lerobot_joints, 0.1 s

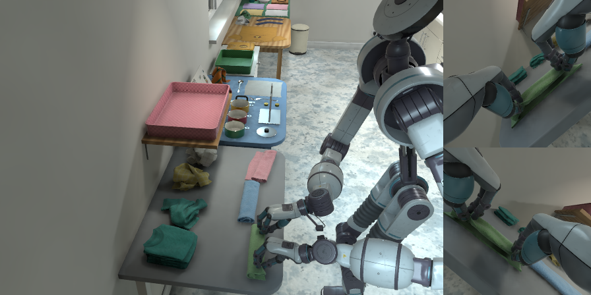R joints 29 11 -77 105 -47 -78 70, 464 206 782, 51 -1 -86, 85 18 50, 0, tips 22 45 155, 30 62 155, 6 62 155. L joints -23 40 2 120 -11 -17 41, 460 368 780, 50 2 -86, -85 17 -49, 0, tips 22 -47 154, 31 -67 156, 6 -64 155. Torso joints 535. Base. Camera 456 1285 1892, 13 -82 -56, -99 -15 -1
{"right_j1.pos": 29.3, "right_j2.pos": 10.7, "right_j3.pos": -77.0, "right_j4.pos": 105.5, "right_j5.pos": -47.2, "right_j6.pos": -77.5, "right_j7.pos": 69.7, "right_grip.pos": 0, "right_thumb_x.pos": 21.5, "right_thumb_y.pos": 45.0, "right_thumb_z.pos": 154.6, "right_index_x.pos": 30.2, "right_index_y.pos": 62.2, "right_index_z.pos": 154.6, "right_middle_x.pos": 6.2, "right_middle_y.pos": 62.1, "right_middle_z.pos": 155.2, "left_j1.pos": -22.5, "left_j2.pos": 40.0, "left_j3.pos": 1.5, "left_j4.pos": 120.2, "left_j5.pos": -10.7, "left_j6.pos": -16.6, "left_j7.pos": 40.8, "left_grip.pos": 0, "left_thumb_x.pos": 21.6, "left_thumb_y.pos": -46.6, "left_thumb_z.pos": 153.9, "left_index_x.pos": 30.8, "left_index_y.pos": -66.6, "left_index_z.pos": 155.5, "left_middle_x.pos": 6.2, "left_middle_y.pos": -64.4, "left_middle_z.pos": 154.8, "t1.pos": 535.3, "forward.pos": 0.0, "left.pos": 0.0, "turn_left.pos": 0.0}

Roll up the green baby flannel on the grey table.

{"right_j1.pos": 29.3, "right_j2.pos": 10.2, "right_j3.pos": -75.3, "right_j4.pos": 106.5, "right_j5.pos": -42.3, "right_j6.pos": -78.6, "right_j7.pos": 66.7, "right_grip.pos": 0, "right_thumb_x.pos": 22.5, "right_thumb_y.pos": 59.3, "right_thumb_z.pos": 150.5, "right_index_x.pos": 29.8, "right_index_y.pos": 57.6, "right_index_z.pos": 152.8, "right_middle_x.pos": 6.0, "right_middle_y.pos": 58.2, "right_middle_z.pos": 153.2, "left_j1.pos": -21.9, "left_j2.pos": 45.2, "left_j3.pos": -0.6, "left_j4.pos": 121.4, "left_j5.pos": -8.0, "left_j6.pos": -21.5, "left_j7.pos": 43.5, "left_grip.pos": 0, "left_thumb_x.pos": 22.3, "left_thumb_y.pos": -57.3, "left_thumb_z.pos": 150.4, "left_index_x.pos": 29.8, "left_index_y.pos": -58.4, "left_index_z.pos": 152.3, "left_middle_x.pos": 5.5, "left_middle_y.pos": -62.1, "left_middle_z.pos": 152.6, "t1.pos": 534.7, "forward.pos": -0.1, "left.pos": -0.1, "turn_left.pos": 0.0}
